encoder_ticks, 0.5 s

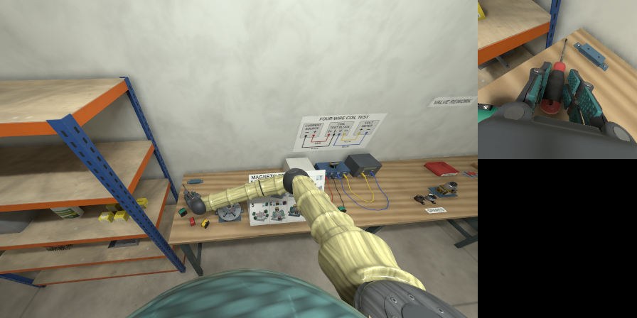R joints 65 18 75 94 5 54 89, 776 162 35, 73 33 -60, 41 -91 0, 33. Torso joints 847. Base. Camera 133 -17 883, 73 -15 -66, -21 -98 0
2788,2258,2898,3114,2105,2657,3055,33,847,0,0,2048

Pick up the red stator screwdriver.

2812,2265,2896,3142,2130,2675,3038,0,848,0,0,2048
